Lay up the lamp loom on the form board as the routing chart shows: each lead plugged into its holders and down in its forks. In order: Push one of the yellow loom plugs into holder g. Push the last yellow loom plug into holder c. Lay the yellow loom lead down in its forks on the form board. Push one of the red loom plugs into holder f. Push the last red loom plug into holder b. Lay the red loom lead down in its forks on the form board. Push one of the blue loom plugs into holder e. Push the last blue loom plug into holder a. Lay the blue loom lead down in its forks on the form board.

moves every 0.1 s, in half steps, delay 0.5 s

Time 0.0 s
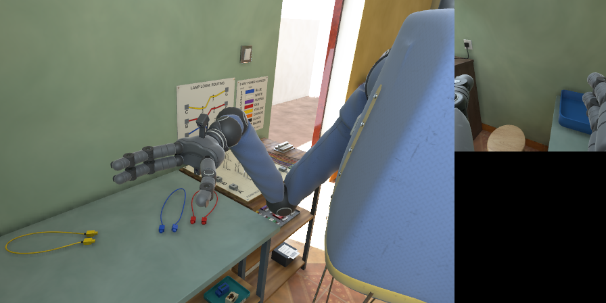C523 R474571374455508411411498545152t500408677i515590678m485590678e558651496

R502498496
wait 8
Rt500501500i500499500m500499500
R500490497t500509500i500491500m500491500
R502480499t500512500i500488500m500488500
R503474497t500511499i500489499m500489499
R502476496t500508499i500490499m500490499
R502484496t500506500i500489500m500489500
Rt500506500i500488500m500488500
Rt500506500i500488500m500488500
Rt500507500i500488500m500488500
Rt500508500i500488500m500488500
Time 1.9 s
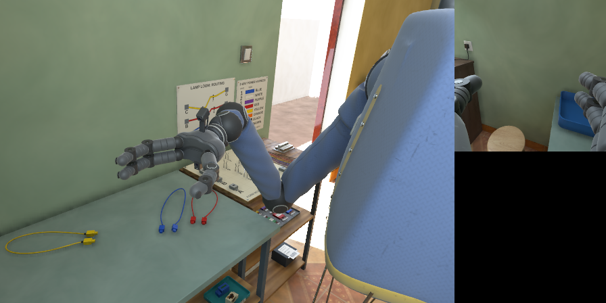C523 R474567374455508411411498545130t500423676i515575678m485575678e553648497

Rt500509500i500488500m500488500
R500498494t500509500i500488497m500488497
R502498493t500509500i500488491m500488491
Rt500510500i500487485m500487485
Rt500510500i500488486m500488486
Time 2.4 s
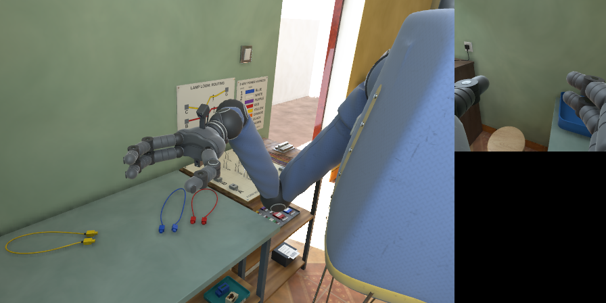C523 R474566375455508411411498545101t500433677i515556678m485556678e552648497

Rt500511495i500489491m500489491
Rt500512489i500490497m500490497
Rt500512485i500494499m500494499
Rt500512487i500494500m500494500
Rt500509493
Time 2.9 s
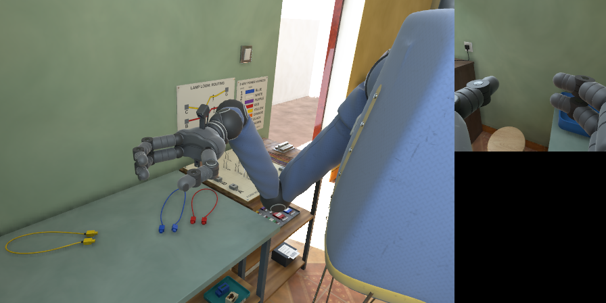C523 R474566374455508411411498545065t500448677i515535664m485535664e552648497

Rt500507497 B500502502
Rt500505500 B500510512
R500498494t500505500 B500521526
Ri500499499m500499499 B500533540
Rt500504499i500498499m500498499 B500544553
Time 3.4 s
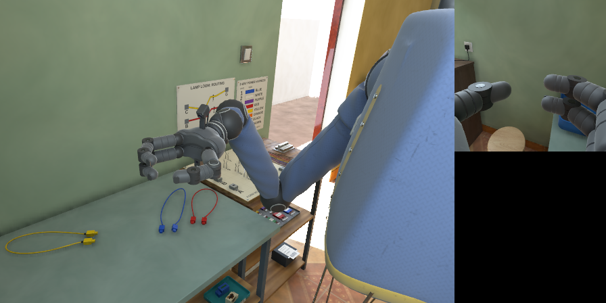C523 R474566374455508411411498545034t500467659i515524660m485524660e552648497

Rt500502500i500500499m500500499 B500552563
Rt500501500i500501500m500501500 B499557570
B499559572
B499558571
B499554566
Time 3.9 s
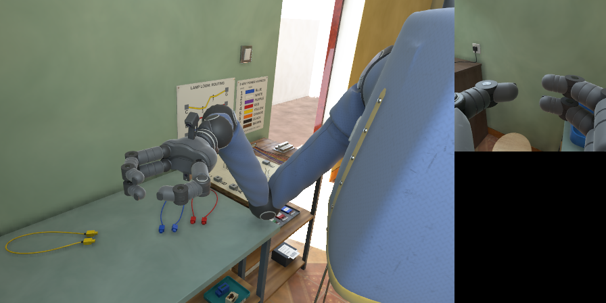C523 R472566346466508406406498534026t500474659i515523660m485523660e534648476

B500547557
B500538546
B500527532
B501513516
hold
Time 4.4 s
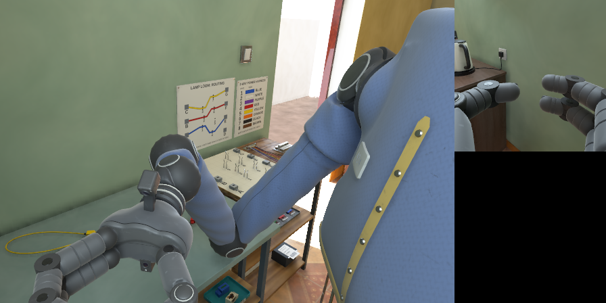C523 R477566284491508401400498509025t500475659i515523660m485523660e505648427

hold
hold
hold
hold
hold
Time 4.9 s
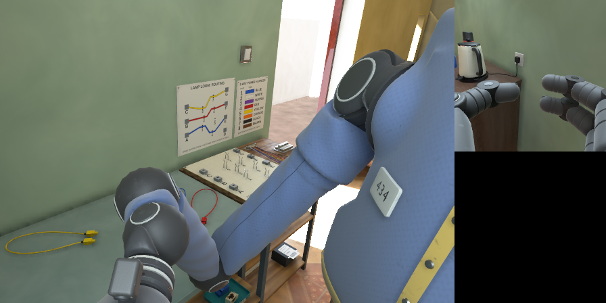C523 R484566261501508400400498499025t500475659i515523660m485523660e497648406

hold
hold
E489499
E463497
E429494
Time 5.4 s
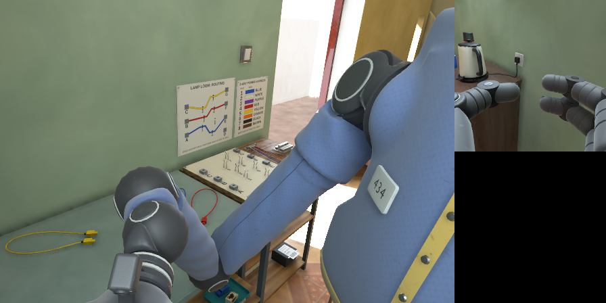C523 R484566261501508400400498499025t500475659i515523660m485523660e496648406

E398491
E378489
E374489
E386490
E414493
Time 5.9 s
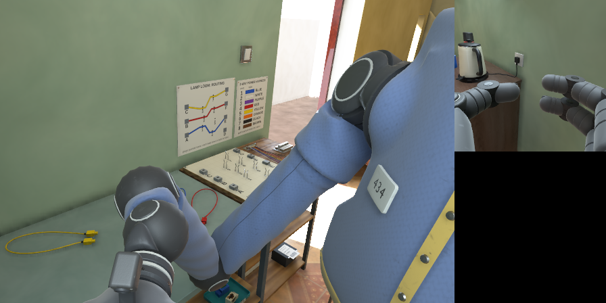C523 R484566262501508400400498499025t500475659i515523660m485523660e497648406

hold
hold
hold
hold
hold
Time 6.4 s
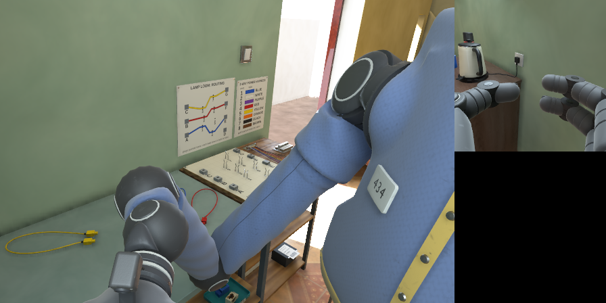C523 R484566262501508400400498499025t500475659i515523660m485523660e497648406

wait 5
R503496499499498502500
R503494502
R503492502496498502500e501498514
R505492503495498504500
R504492505495496504500
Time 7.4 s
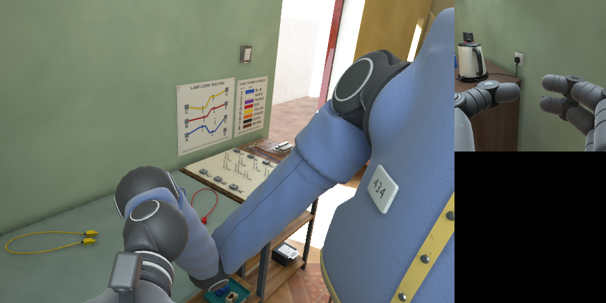C523 R484566262501508400400498499025t500475659i515523660m485523660e497648406

R505490507495496504500e502496520
R505488507495496504500e499494525
R504486509494496506500e502496524
R506484510492494507500e505498524
R505482512492494507500e506498526
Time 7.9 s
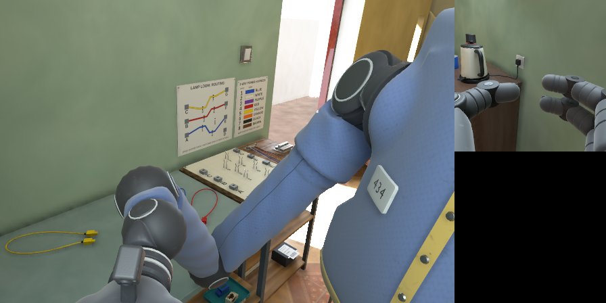C523 R484564263503505400400495496025t500475659i515523660m485523660e497648408

R505482515491494508500e505498528
R505480515490494510500e507496532
R506480517490494510500e507496532
R505476519487494511500e508496534
R506476522487494511500e509496537
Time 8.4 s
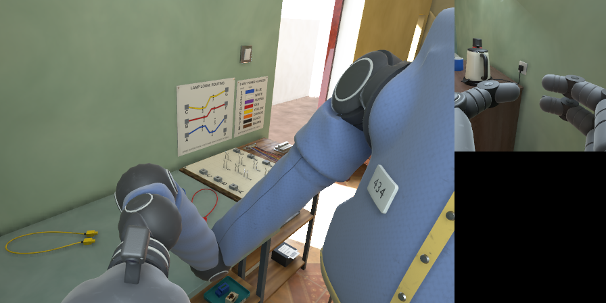C523 R485560266508499400401490493025t500475659i515523660m485523660e497646414

R507474525486494513500e509494537
R507472527485494514500e509494540
R506472529482492515500e510492543
R507468532482492515500e510490543
R507468536481494517500e512490544
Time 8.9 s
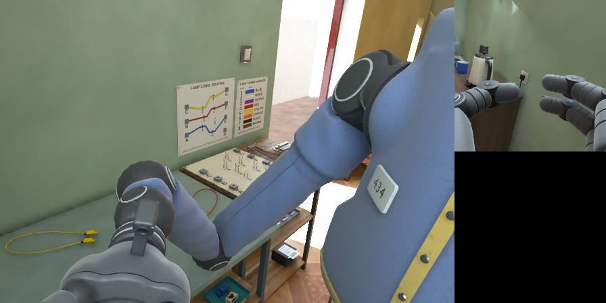C523 R486555271513491401403480489025t500475659i515523660m485523660e497645421

R508466539480494519500e513490546
R508466542477494519500e513490546
R509466544476496521500e513488549
R512464548475496523500e513486549
R513464554475496523500e515482550
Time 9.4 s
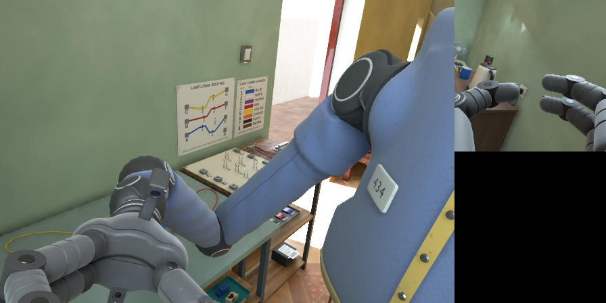C523 R487546281522478405408463487025t500475659i515523660m485523660e499641433

R514464556474496525500e517482551
R515464559473496526500e517482551
R515466562471496527500e517480551
R518468566470496529500e518478554
R520468569469498530500e518476554
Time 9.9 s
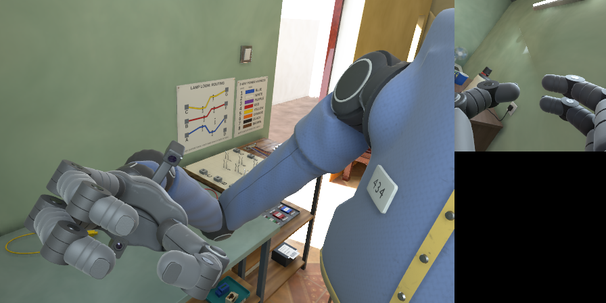C523 R490537294531465412418444494025t500475659i515523660m485523660e501637446

R523468573468498532500e519474552
R524472576465498533500e520474553
R526476579464498535500e520470553
R529478581464498535500e520470553
R533480583463498536500e520468550
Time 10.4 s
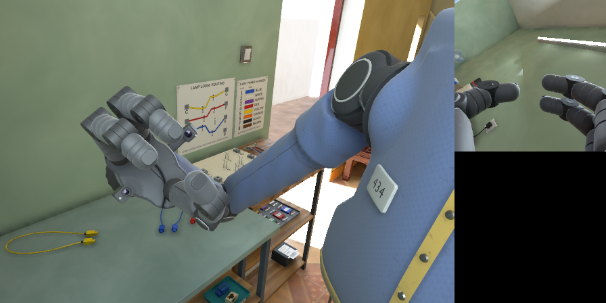C523 R493528311542454422433426507025t500475659i515523660m485523660e503632457

R535486584462498538500e520466550
R535490587461498540500e521464549
R537494588460498542500e520464546
R540496587459496543500e516466541
R543498587459492543500e510470531
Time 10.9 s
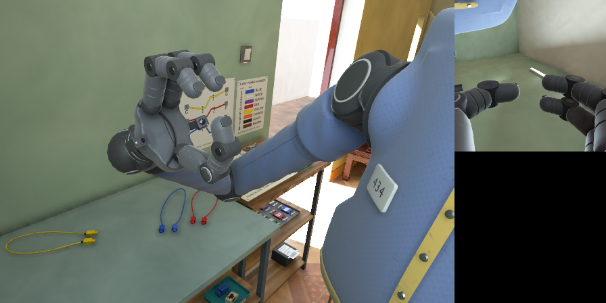C523 R500521333558449437459415532025t500475659i515523660m485523660e508623472

R545500586458488545500e502480517
R548496581458484550500
R545490563463480545500
R534486538473480535500
R526486519482482527500e449548425
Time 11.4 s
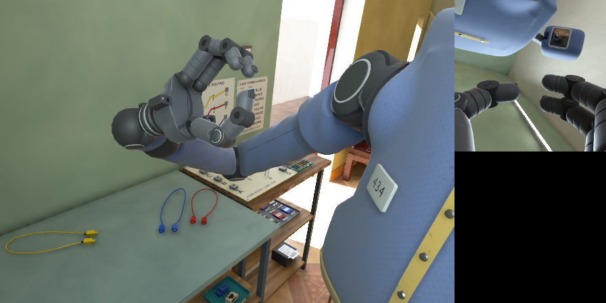C523 R510519358577455454491422562026t500475659i515523660m485523660e513612486

R522484510488484521500e452554419
R521484507490486517500
R519486506491486516500
R518488505491488516500e457544413
R516488504493488517500
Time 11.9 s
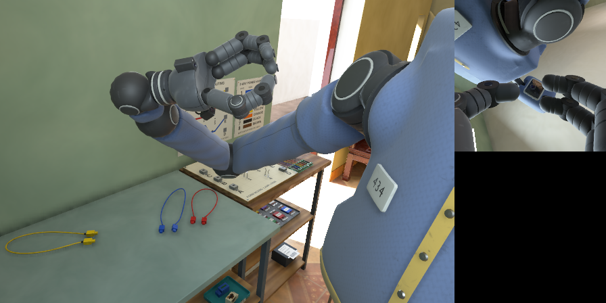C523 R522518377595479478507446584026t500475659i515523660m485523660e504610482

R516490504493488517500
R517492503493490517500e459528410
R519492504493490517500e461530404
R516492504493490517500e458526400
R515496502492490518500e458520400
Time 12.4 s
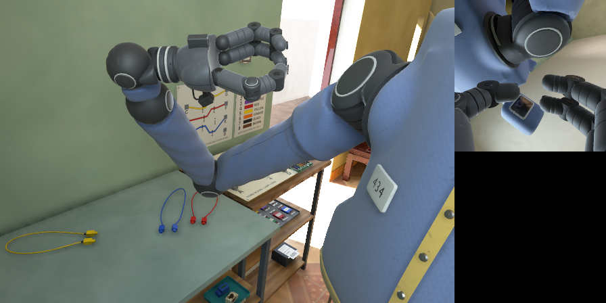C523 R526515380599493490505455589026t500475659i515523660m485523660e491617463

R515496502492490518500e458518396
R513496501492490518500e459514394
R513498498492492518500e461510395
R513500498494492519500e463508391
R513500498494492519500e464502390
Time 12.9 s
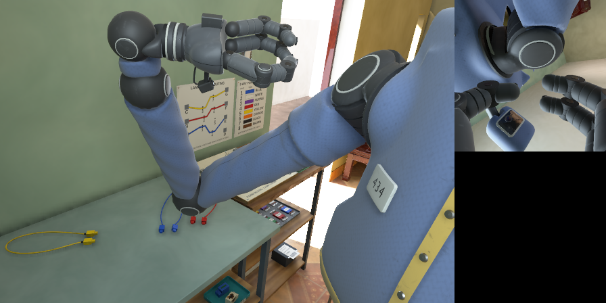C523 R530513383600509499504462592026t500475659i515523660m485523660e478620443

R509500496492492518500e467496393
R508502493492492518500e468494394
R508502493493494517500e473488399
R508500493493494517500e473484402
R507500492490494517500e477480404
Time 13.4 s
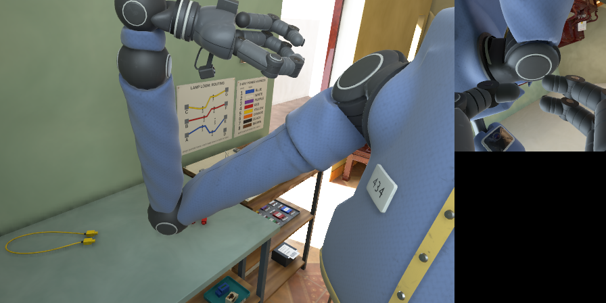C523 R532513385596527505503469595026t500475659i515523660m485523660e467619419

R506500494490496517500e480478406
R506498494490500513500e485480413
R504496500486502508500e491484419
R501492514480508498500e502494428
R497486533475514483500e516512447
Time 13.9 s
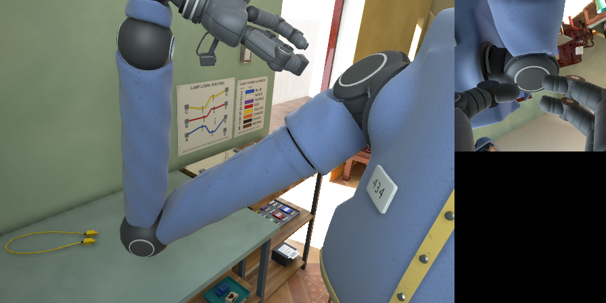C523 R533515386590542507502478597026t500475659i515523660m485523660e458613393

R495484550473518471500e527532474
R493486565475518463500e534542492
R494494575474516460500e539550492
R496502579474512460500e541548484
R499506587473508462500e539542476
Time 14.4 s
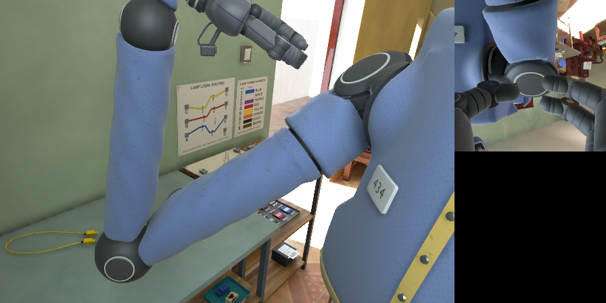C523 R533514391590544494510494599026t500475659i515523660m485523660e457610372

R500510597468504463500e535534471
R500512617458498464500e531530478
R496512643445494466500e527524490
R493516669429490471500e520520505
R490522686419490477500e518518517
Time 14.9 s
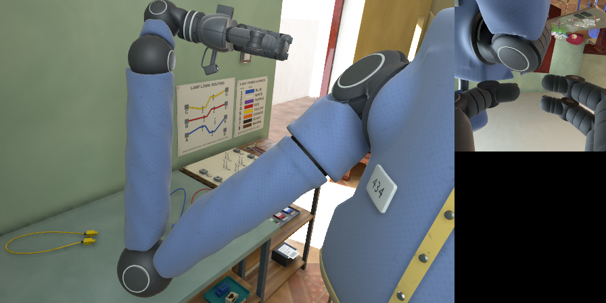C523 R530513413596505471528513595026t500475659i515523660m485523660e468624377

R491530693412492480500e513514526
R494538695410494483500
R502550694409498485500
R510556692410502488500e499498546
R519556684414506493500e480480551
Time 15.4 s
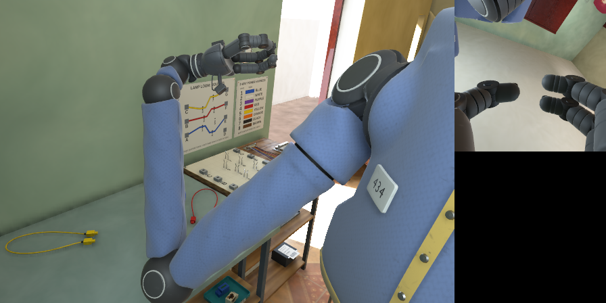C523 R529516449592467479535547581026t500475659i515523660m485523660e475632380

R528542661428510498500e461460556
R531522626446510501500e451448557
R532504592462510506500e449440549
R531492566473508507500e450438543
R531486550480508507500e454438540
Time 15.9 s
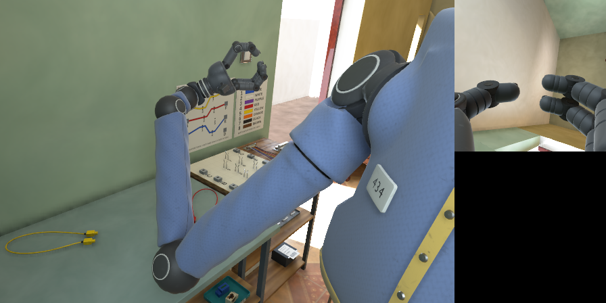C523 R529530507586451514547587515026t500475659i515523660m485523660e477634395

R528484544483508506500e457440540
R530484540484508507500e460438542
R529488537486508508500e464438539
R530490536486508508500e466438538
R529494535487508506500e469440538
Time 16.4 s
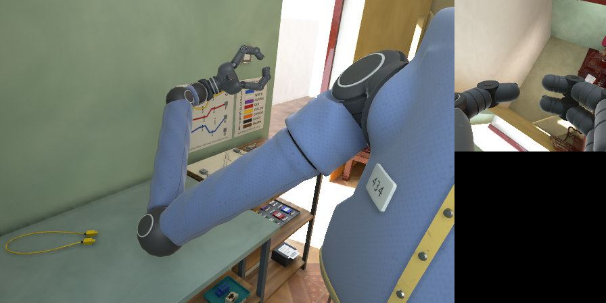C523 R536534531589459519544588480026t500475659i515523660m485523660e465619408

R530496533489508507500e472442537
R529498530489508507500e475442536
R530500529486506508500e478442534
R530502529486506508500e481444533
R530504529488506509500e485446535
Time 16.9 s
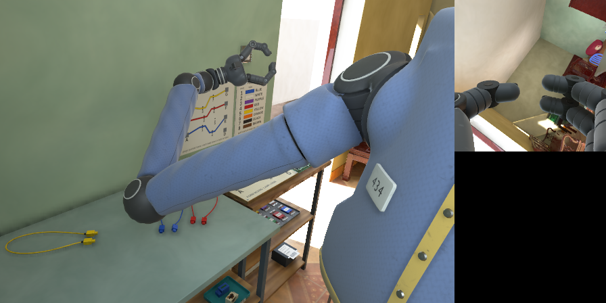C523 R544532542593468515536587465026t500475659i515523660m485523660e455603419

R526504527489506507500e486448533
R527506525489506507500e487446531
R526508524488504509500e489448531
R525510521488504509500e492450530
R525510521489504507500e493452528
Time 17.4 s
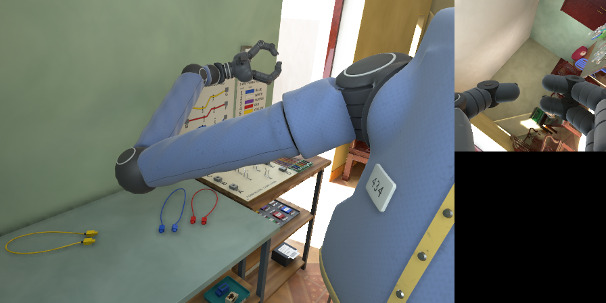C523 R551533551596476511526584453026t500475659i515523660m485523660e449588428

R523512520489504507500e494454527
R521512519489504507500e496456528
R520510518491502508500e497456526
R521512516491502508500e498458527
R519512515491502508500e501462526
